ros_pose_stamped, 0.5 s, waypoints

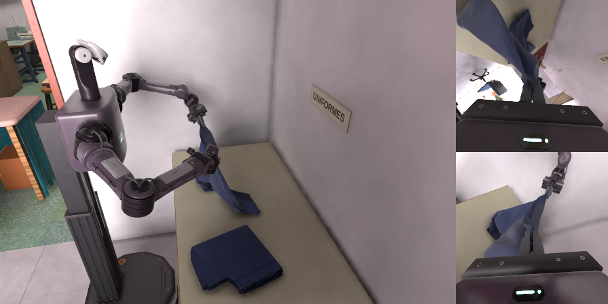R 504 -22 330, 9 94 -34, 45 27 85, 4. L 507 287 327, 20 -91 -36, 72 -11 69, 3. Base. Camera 385 -1174 1033, 15 84 -52, 98 -19 -1
right_pose: {position: {x: 0.5036, y: -0.0221, z: 0.3305}, orientation: {x: -0.214, y: -0.791, z: -0.565, w: 0.095}}
right_gripper: {position: 0.0036}
left_pose: {position: {x: 0.5073, y: 0.2870, z: 0.3274}, orientation: {x: 0.730, y: 0.381, z: -0.150, w: 0.547}}
left_gripper: {position: 0.0032}
base: {forward: 0.0000, left: 0.0000, turn_left: 0.000}

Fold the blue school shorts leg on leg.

right_pose: {position: {x: 0.5211, y: -0.0207, z: 0.3901}, orientation: {x: -0.352, y: -0.718, z: -0.565, w: 0.201}}
right_gripper: {position: 0.0054}
left_pose: {position: {x: 0.5245, y: 0.2875, z: 0.3859}, orientation: {x: 0.660, y: 0.464, z: -0.229, w: 0.544}}
left_gripper: {position: 0.0001}
base: {forward: 0.0001, left: -0.0001, turn_left: 0.000}
